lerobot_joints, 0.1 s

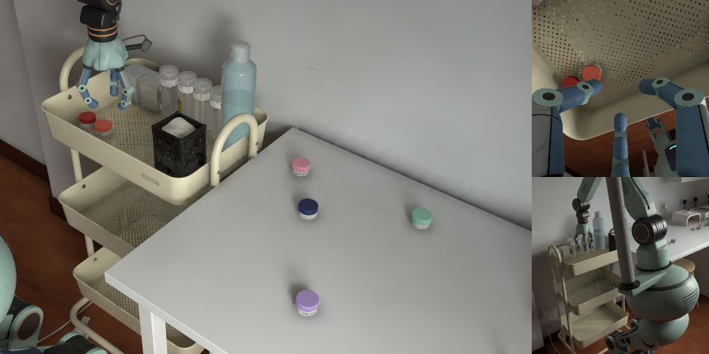R joints -4 20 113 -1 37 157, 420 35 90, 0 0 -100, -88 -47 0, 52, tips 0 -34 146, 29 17 147, -29 17 147. Torso joints 195. Base. Camera -433 -831 821, 69 37 -62, 52 -85 6
{"j1.pos": -4.5, "j2.pos": 19.8, "j3.pos": 112.6, "j4.pos": -0.9, "j5.pos": 37.3, "j6.pos": 157.1, "grip.pos": 36, "thumb_x.pos": 0.0, "thumb_y.pos": -34.0, "thumb_z.pos": 146.4, "index_x.pos": 29.3, "index_y.pos": 16.7, "index_z.pos": 146.5, "middle_x.pos": -29.3, "middle_y.pos": 17.1, "middle_z.pos": 146.7, "t1.pos": 194.9, "forward.pos": 0.0, "left.pos": 0.0, "turn_left.pos": 0.0}

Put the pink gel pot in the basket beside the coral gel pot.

{"j1.pos": 1.5, "j2.pos": 16.6, "j3.pos": 111.8, "j4.pos": 0.2, "j5.pos": 41.6, "j6.pos": 154.3, "grip.pos": 37, "thumb_x.pos": 0.0, "thumb_y.pos": -34.2, "thumb_z.pos": 146.4, "index_x.pos": 29.0, "index_y.pos": 16.4, "index_z.pos": 146.5, "middle_x.pos": -29.4, "middle_y.pos": 17.3, "middle_z.pos": 146.6, "t1.pos": 194.9, "forward.pos": 0.0, "left.pos": 0.0, "turn_left.pos": 0.0}
